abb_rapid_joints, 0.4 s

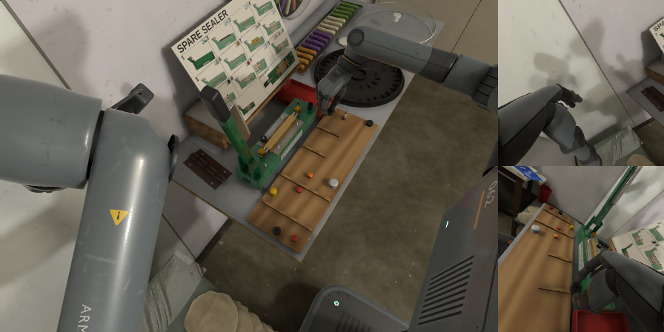R joints -2 61 5 88 95 -78 -72, 455 -483 944, 0 0 -100, 45 89 0, 6, tips 16 31 123, 25 63 124, 6 44 66, -13 40 58. L joints 65 63 -35 118 65 -97 59, 583 167 1312, 0 0 -100, -100 0 0, 96, tips 17 13 122, 29 -106 123, 6 -107 125, -18 -107 121. Torso joints 783. Base. Camera 265 214 1660, 34 -44 -83, -85 -53 -7
T_ROB_R: MoveAbsJ [-2.4,60.6,4.6,87.6,95.3,-77.6,-72.3], vmax, fine, tool0;
T_ROB_R: g_MoveTo 6.0;
T_ROB_R: Set_thumb [15.9,30.7,123.0];
T_ROB_R: Set_index [25.0,62.8,124.4];
T_ROB_R: Set_middle [5.6,43.7,65.9];
T_ROB_R: Set_ring [-13.3,40.2,58.2];
T_ROB_L: MoveAbsJ [65.4,63.3,-35.3,117.6,64.7,-96.6,58.6], vmax, fine, tool0;
T_ROB_L: g_MoveTo 96.0;
T_ROB_L: Set_thumb [16.9,12.7,122.0];
T_ROB_L: Set_index [29.1,-106.0,123.5];
T_ROB_L: Set_middle [5.6,-106.9,124.6];
T_ROB_L: Set_ring [-18.0,-107.0,121.0];
Set_torso [782.6];
Set_base [0.0,0.0,0.0];

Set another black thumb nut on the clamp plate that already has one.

T_ROB_R: MoveAbsJ [17.6,57.2,-6.3,78.3,93.0,-84.8,-74.2], vmax, fine, tool0;
T_ROB_R: g_MoveTo 0.0;
T_ROB_R: Set_thumb [19.2,41.9,119.9];
T_ROB_R: Set_index [24.0,51.9,120.8];
T_ROB_R: Set_middle [5.6,44.2,63.9];
T_ROB_R: Set_ring [-13.4,42.0,56.6];
T_ROB_L: MoveAbsJ [65.4,63.3,-35.3,117.5,64.7,-96.6,58.5], vmax, fine, tool0;
Set_base [0.0,-0.1,0.0];
